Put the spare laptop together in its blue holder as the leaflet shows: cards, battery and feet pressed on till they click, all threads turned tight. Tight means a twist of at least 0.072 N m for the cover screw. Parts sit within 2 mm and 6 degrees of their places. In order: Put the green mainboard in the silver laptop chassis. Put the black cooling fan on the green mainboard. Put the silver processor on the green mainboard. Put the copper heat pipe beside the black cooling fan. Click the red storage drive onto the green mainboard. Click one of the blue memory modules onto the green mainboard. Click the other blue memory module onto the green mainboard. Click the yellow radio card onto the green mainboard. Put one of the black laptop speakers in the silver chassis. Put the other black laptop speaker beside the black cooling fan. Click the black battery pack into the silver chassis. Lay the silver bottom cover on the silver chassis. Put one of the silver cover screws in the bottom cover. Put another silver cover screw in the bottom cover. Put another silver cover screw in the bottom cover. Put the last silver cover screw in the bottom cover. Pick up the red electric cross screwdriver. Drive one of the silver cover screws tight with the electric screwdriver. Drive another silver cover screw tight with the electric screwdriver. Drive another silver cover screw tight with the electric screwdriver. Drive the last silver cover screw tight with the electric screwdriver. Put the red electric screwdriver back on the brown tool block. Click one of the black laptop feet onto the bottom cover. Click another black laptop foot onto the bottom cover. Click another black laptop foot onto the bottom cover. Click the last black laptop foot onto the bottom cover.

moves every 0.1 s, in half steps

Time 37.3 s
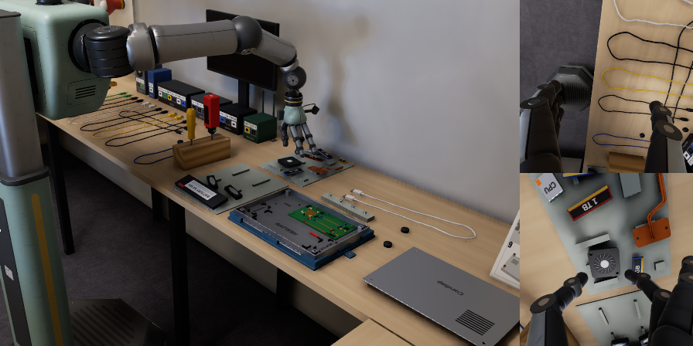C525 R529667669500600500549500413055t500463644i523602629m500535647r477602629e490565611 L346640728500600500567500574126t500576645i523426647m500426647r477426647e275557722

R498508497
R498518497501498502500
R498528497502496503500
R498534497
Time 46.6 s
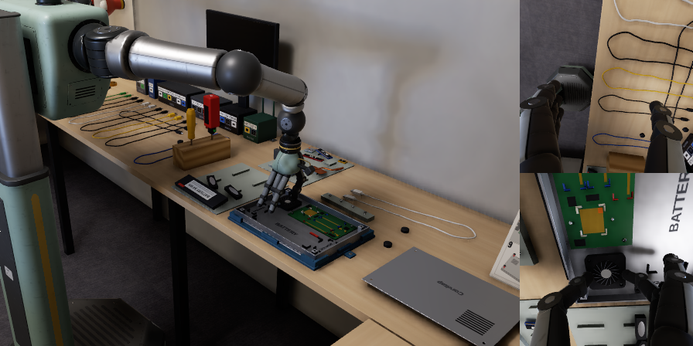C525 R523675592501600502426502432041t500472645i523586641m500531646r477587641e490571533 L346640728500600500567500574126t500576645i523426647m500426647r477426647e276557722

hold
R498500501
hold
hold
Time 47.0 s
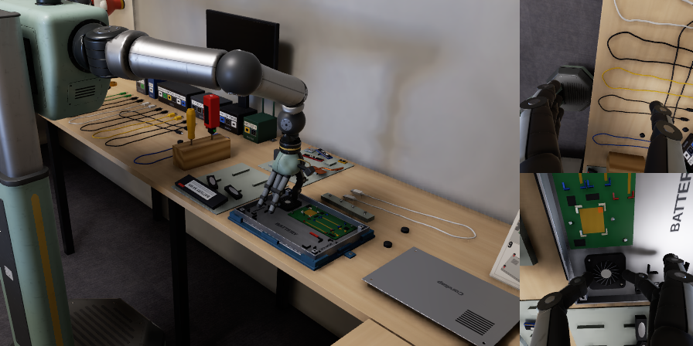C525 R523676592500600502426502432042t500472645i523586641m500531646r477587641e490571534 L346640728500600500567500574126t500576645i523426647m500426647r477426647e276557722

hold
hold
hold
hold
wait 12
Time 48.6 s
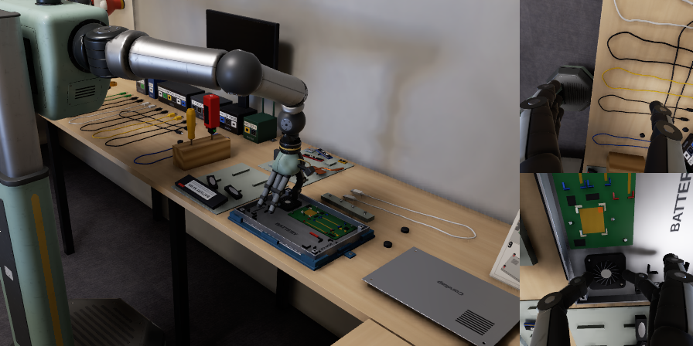C525 R523676592500600502426502432042t500472645i523586641m500531646r477587641e490571534 L346640728500600500567500574126t500576645i523426647m500426647r477426647e276557722

Ri500501499m500494499r500503498
Rt500501500i500506495m500497500r500504497
Rt500496500i500513490m500501500r500509493
Rt500493500i500515489m500502501r500515488
Rt500493500i500510492
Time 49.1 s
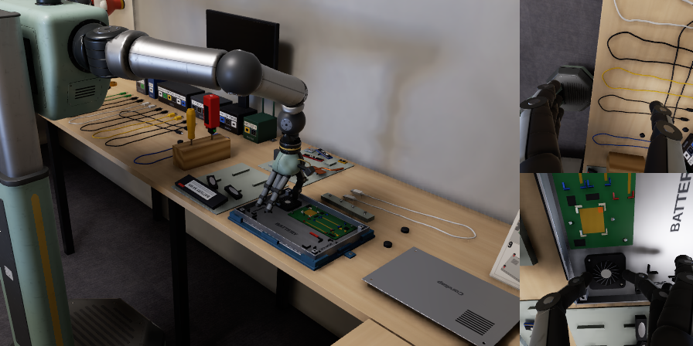C525 R523676592500600502426502432045t500468645i523599632m500531646r477594637e490571534 L346640728500600500567500574126t500576645i523426647m500426647r477426647e276557722

Ri500506495m500503501r500512490
Rr500506495
Rt500499500m500503500r500503498
R498498497m500504500r500504496
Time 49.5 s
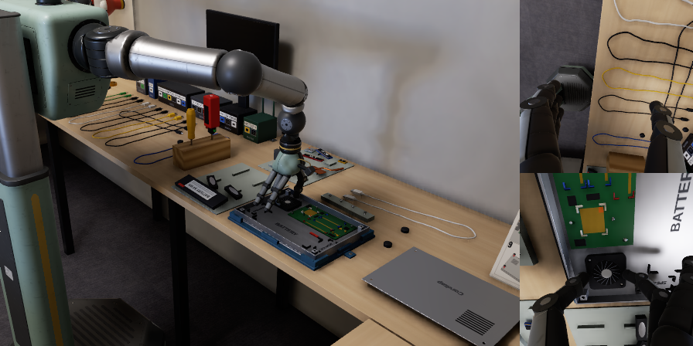C525 R523676593500600502426502432049t500465645i523602629m500532646r477600631e490571534 L346640728500600500567500574126t500576645i523426647m500426647r477426647e276557722

R498494497r500502498
R499486498
R498478501m500499500
R497472500
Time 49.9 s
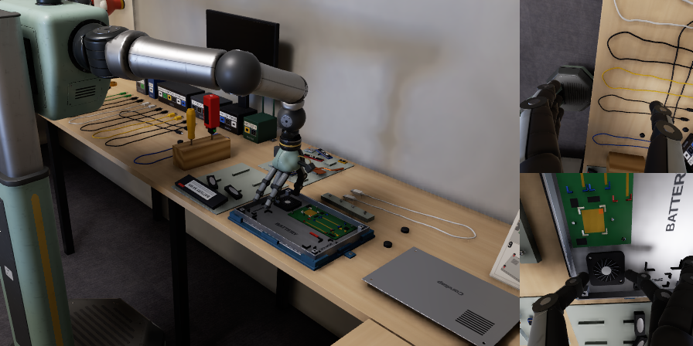C525 R523673592501600503426502432052t500465645i523602629m500535646r477602629e489571533 L346640728500600500567500574126t500576645i523426647m500426647r477426647e276557722

R497468500
R499470498
R499482498
hold
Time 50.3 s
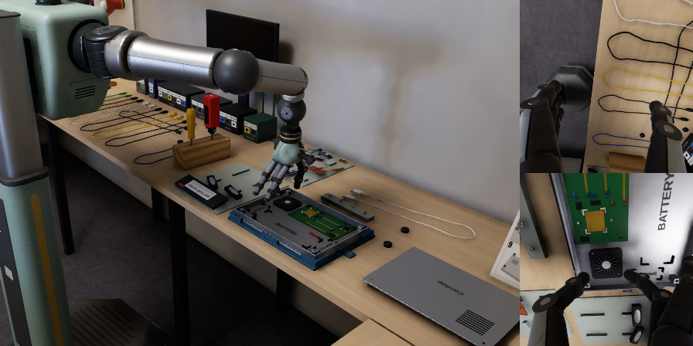C525 R523668592501600503426502432051t500465645i523602629m500534646r477602629e489570531 L346640728500600500567500574126t500576645i523426647m500426647r477426647e276557722

hold
hold
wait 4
R500490500t500502500m500498500
R500482500t500506500m500495500
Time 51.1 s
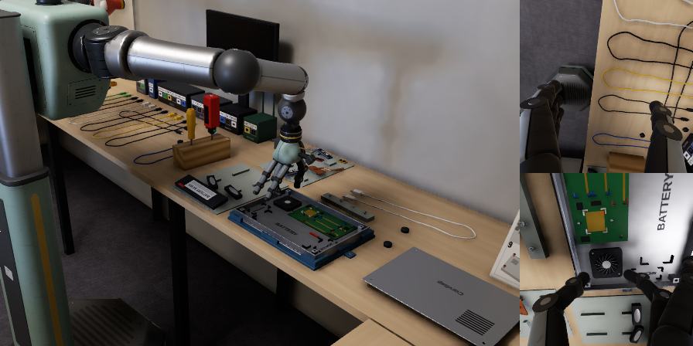C525 R524667592501600502426502432050t500466645i523602629m500533646r477602629e489570531 L346640728500600500567500574126t500576645i523426647m500426647r477426647e276557722

R497486500t500509500m500491500
R497494500t500510500m500489500
Rt500510498i500498502m500485497r500498502
Rt500501500i500501500m500499500r500501500
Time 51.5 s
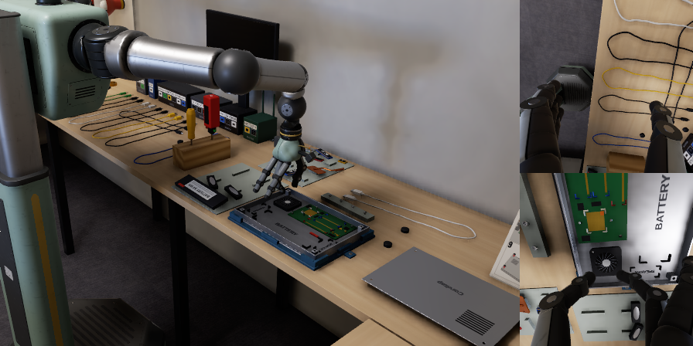C525 R523666592501600502426502432027t500476644i523602630m500520645r477602630e488570531 L346640728500600500567500574126t500576645i523426647m500426647r477426647e276557722

Rt500502500m500500501
Rt500507499i500499501m500491498r500499500 B501501499
Rt500500501i500499500m500500501r500500499 B504508495
Rt500506499m500491498r500500499 B511520486
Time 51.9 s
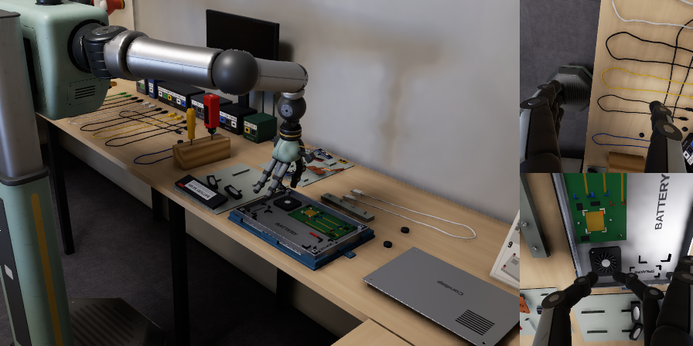C525 R523666592500600503426502433020t500479644i523601631m500517645r477599632e488570531 L347640728499600500568500573126t500576645i523426647m500426647r477426647e276557724

Rt500498501i500503498m500505502 B519533477
Ri500502498m500504501r500502498 B525543470
Ri500504496 B527548467
Ri500502498r500502498 B526546468
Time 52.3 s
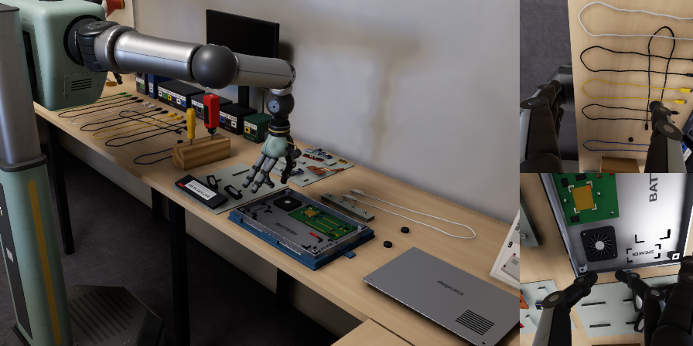C525 R515665599501600502420502440026t500477645i523602630m500521647r477597634e476570540 L352641752500600500575501567126t500576645i523426647m500426647r477426647e281557749

Rt500499500 B523540472
B517529479
B509516488
B505506495
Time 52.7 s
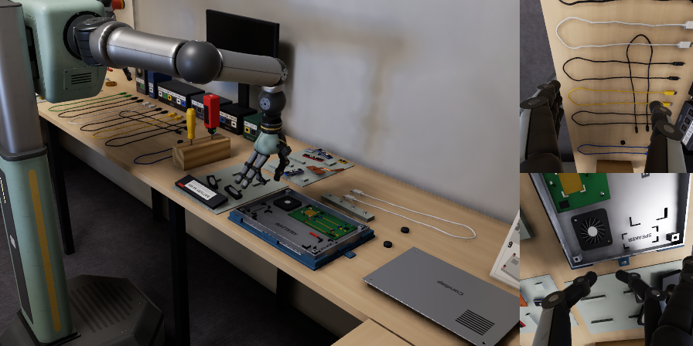C525 R511665603501600502417502445027t500477645i523603629m500521647r477596635e467570546 L357641764500600499578501562126t500576645i523426647m500426647r477426647e286557768

B509507495
B519516490
B530525485
B539532481
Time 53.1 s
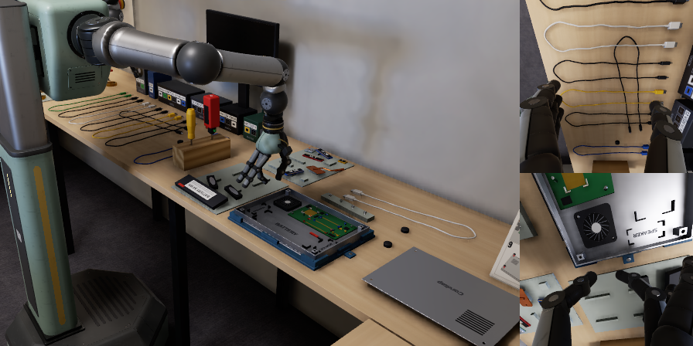C525 R512666607501600503415502448027t500477645i523603629m500521647r477596635e467570553 L364640774500600501580500560126t500576645i523426647m500426647r477426647e292556779

B546537478
B547538477
B547538477
B543535478
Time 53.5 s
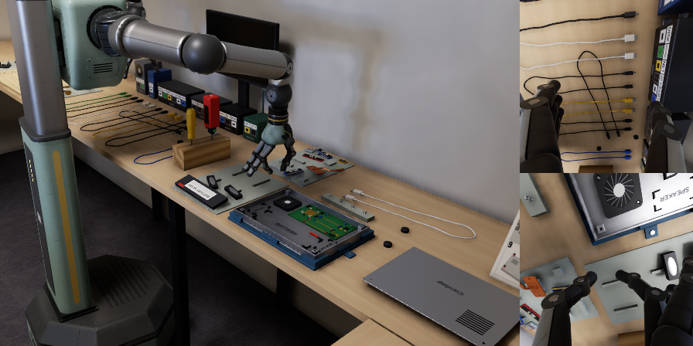C525 R516666623501600502411502454027t500477645i523603629m500521647r477596635e467570570 L380641800499600500584501554126t500576645i523426647m500426647r477426647e308556809

B538531480
B532526483
B522518489
B511510495
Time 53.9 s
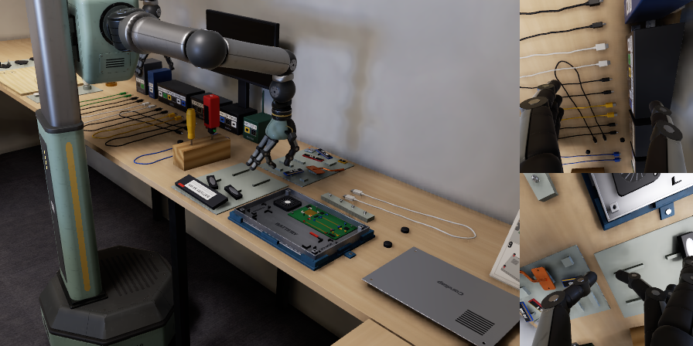C525 R519666632501600502409502458027t500477645i523603629m500521647r477596635e467570582 L391641814499600500586501550126t500576645i523426647m500426647r477426647e321557828

hold
hold
hold
hold
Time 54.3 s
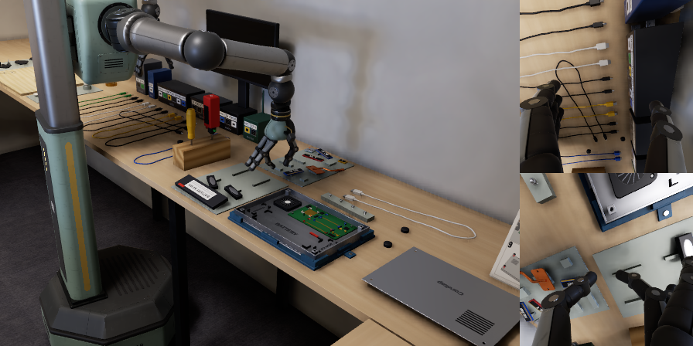C525 R518666630501600502409502458027t500477645i523603629m500521647r477596635e467570582 L390640812500600500587500550126t500576645i523426647m500426647r477426647e321557829

hold
hold
hold
hold
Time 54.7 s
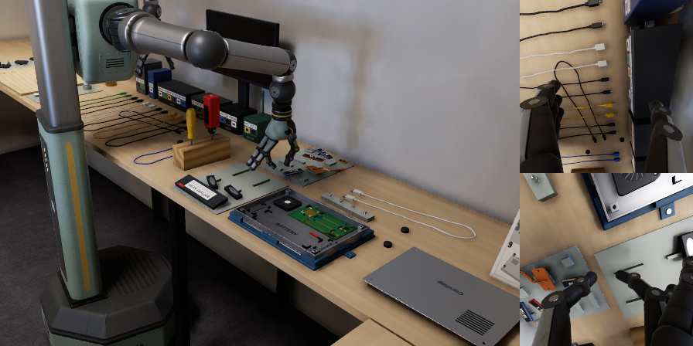C525 R519666631501600502409502458027t500477645i523603629m500521647r477596635e467570583 L390640813499600500587501550126t500576645i523426647m500426647r477426647e321557829

hold
hold
hold
hold
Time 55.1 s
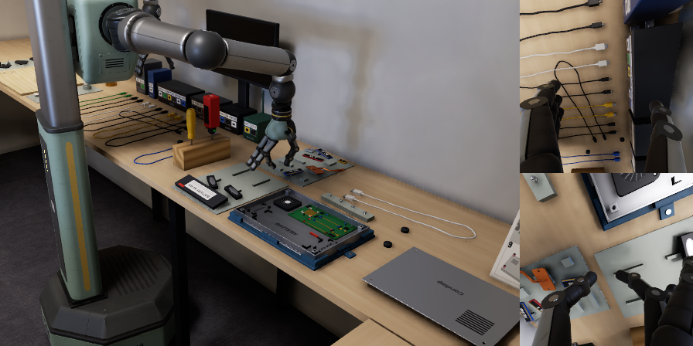C525 R519666631501600502409502458027t500477645i523603629m500521647r477596635e467570583 L391640813500600500587500550126t500576645i523426647m500426647r477426647e321557829

hold
hold
hold
hold
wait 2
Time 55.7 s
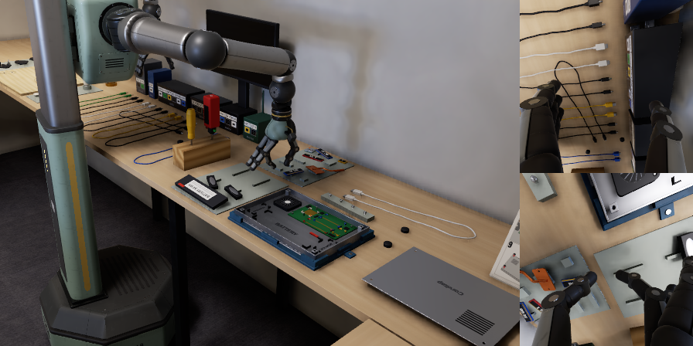C525 R519666631501600502409502458027t500477645i523603629m500521647r477596635e467570583 L390640813500600500587500550126t500576645i523426647m500426647r477426647e321557829

hold
hold
hold
hold
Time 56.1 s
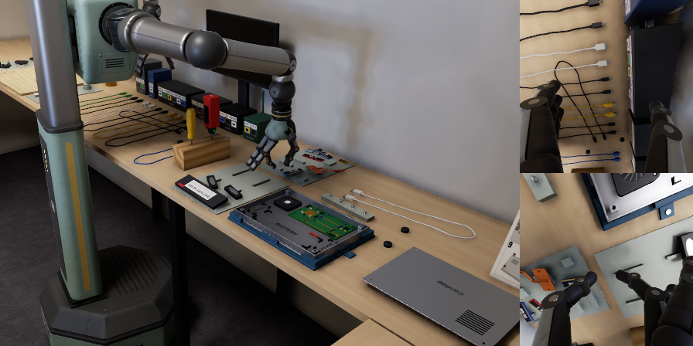C525 R519666631501600502409502458027t500477645i523603629m500521647r477596635e467570583 L390640813500600500587500550126t500576645i523426647m500426647r477426647e321557829

hold
hold
hold
R507498520501508502500
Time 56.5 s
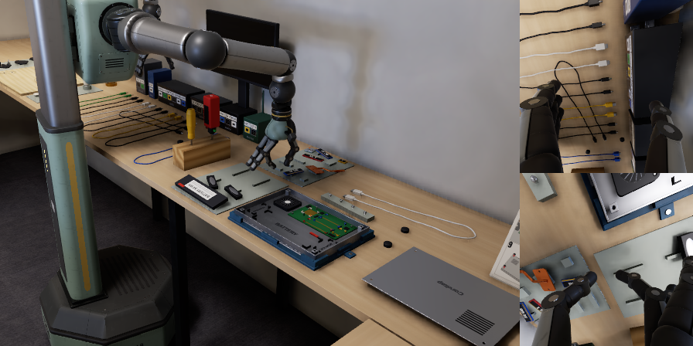C525 R519666631501600502409502458027t500477645i523603629m500521647r477596635e467570583 L390640813500600500587500550126t500576645i523426647m500426647r477426647e321557829

R517498542503518500500
R529496568506528501500
R535496584506536501500
R538498594506538501500
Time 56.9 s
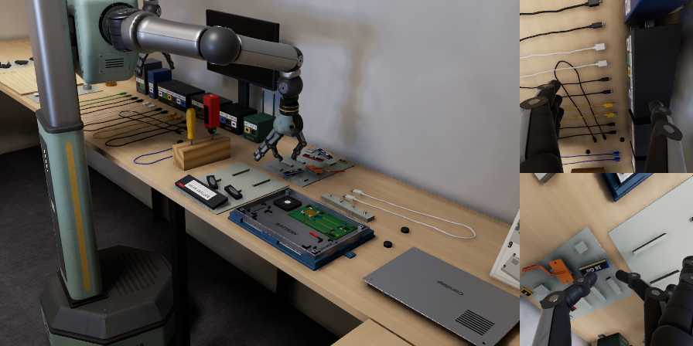C525 R526665647501600506402502480027t500477645i523603629m500522647r477596635e475569592 L391640813499600500587500550126t500576645i523426647m500426647r477426647e321557829

R539498596507540500500
R538498591507538500500
R536498593507538500500
R538498594507540500500e539500576
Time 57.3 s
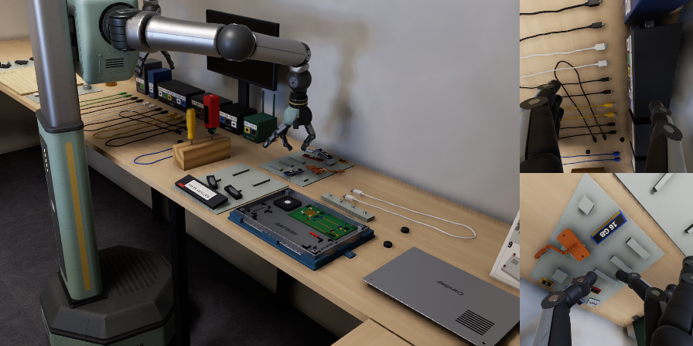C525 R534666668502599510400501509027t500477645i523603629m500522647r477596635e485570607 L390640813500600500587500550126t500576645i523426647m500426647r477426647e321557829

R538498594507540500500
R539498593507538500500
R538502591508538497500
R537510590508540497500
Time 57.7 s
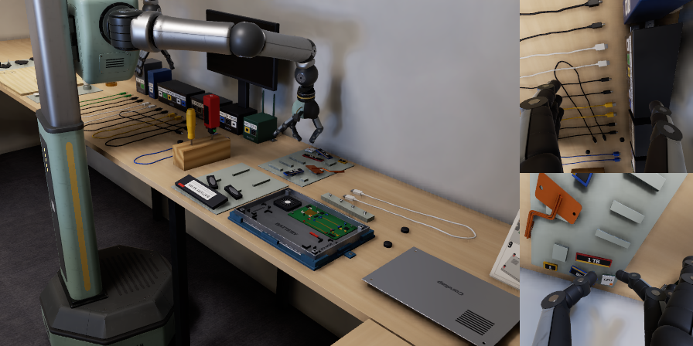C525 R542666686506599514406501535027t500477645i523603629m500521647r477596635e491571624 L390640813500600500587500550126t500576645i523426647m500426647r477426647e321557829

R535518587508538497500
R528520571506530498500
R519514548503522498500
R508506524
